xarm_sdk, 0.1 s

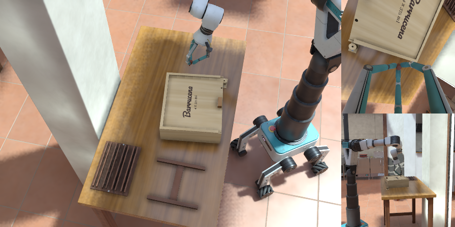R 528 -280 173, 29 -6 -95, 76 -59 27, 10, tips 0 -10 199, 11 7 199, -9 6 199. Base. Camera 1033 776 1611, -18 -49 -85, -92 38 -3
arm.set_servo_cartesian([527.6, -280.0, 172.8, 164.0, -7.1, 54.2])
arm.set_gripper_position(49)
arm.move_thumb(0.0, -10.2, 198.7)
arm.move_index(11.5, 6.9, 199.1)
arm.move_middle(-9.1, 5.5, 199.1)
base.move(0.0, 0.0, 0.0)

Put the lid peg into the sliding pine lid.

arm.set_servo_cartesian([483.1, -221.2, 182.8, 165.8, -11.3, 52.4])
arm.set_gripper_position(0)
arm.move_thumb(0.0, 4.5, 193.6)
arm.move_index(-9.3, -5.4, 190.0)
arm.move_middle(10.8, -5.7, 190.1)
base.move(0.0, 0.2, 0.0)
